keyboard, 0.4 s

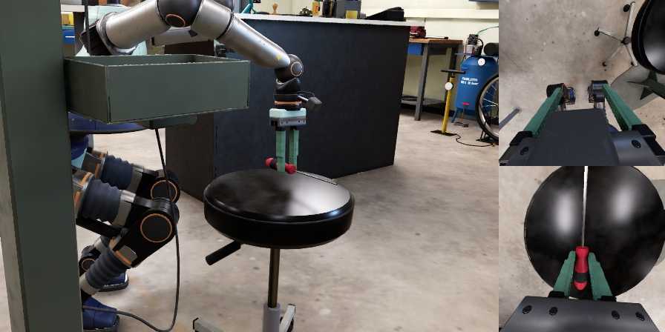R 102 328 1116, 4 99 -10, -82 -3 -58, 25. L -78 185 1450, 0 100 0, 12 0 -99, 80. Camera 932, 1 28 96, 100 -4 0

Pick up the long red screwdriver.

R> a73 r4 s49 k13 q15 j3 x25
